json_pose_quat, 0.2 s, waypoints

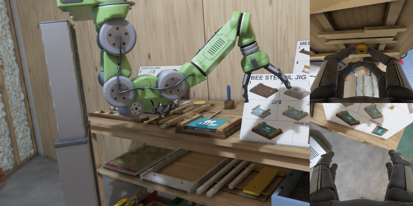R 580 -197 247, 34 0 -94, 83 -47 30, 126, tips 18 -74 147, 18 74 147, -18 74 147, -18 -74 147. L 307 479 45, -30 46 -84, -84 -54 0, 23, tips 19 20 146, 18 -19 146, -18 -5 142, -18 8 142. Base. Camera 33 -1184 461, 14 97 -20, 98 -17 -10
{"right": {"position": [0.580, -0.197, 0.247], "rotation": [0.090, 0.844, 0.507, 0.149], "gripper": 0.126, "thumb": [0.018, -0.074, 0.147], "index": [0.018, 0.074, 0.147], "middle": [-0.018, 0.074, 0.147], "ring": [-0.018, -0.074, 0.147]}, "left": {"position": [0.307, 0.479, 0.045], "rotation": [0.135, -0.841, 0.460, 0.253], "gripper": 0.023, "thumb": [0.019, 0.020, 0.146], "index": [0.018, -0.019, 0.146], "middle": [-0.018, -0.005, 0.142], "ring": [-0.018, 0.008, 0.142]}, "base": [0.000, 0.000, 0.000]}

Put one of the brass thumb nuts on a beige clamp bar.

{"right": {"position": [0.580, -0.197, 0.246], "rotation": [0.091, 0.845, 0.505, 0.148]}, "left": {"position": [0.324, 0.463, 0.073], "rotation": [0.119, -0.820, 0.504, 0.243], "gripper": 0.008, "thumb": [0.019, 0.014, 0.144], "index": [0.018, -0.011, 0.144], "middle": [-0.018, -0.011, 0.143], "ring": [-0.018, 0.014, 0.144]}, "base": [0.000, 0.001, 0.000]}
